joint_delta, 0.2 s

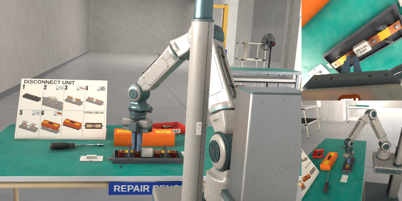R joints -10 26 30 114 -17 45 -100, 430 254 901, -1 1 -100, -51 -86 0, 9. Torso joints 469. Base. Camera -860 358 1339, 98 -12 -18, -11 -99 4

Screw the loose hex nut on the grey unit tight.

R474496468497513498607491 B500500500
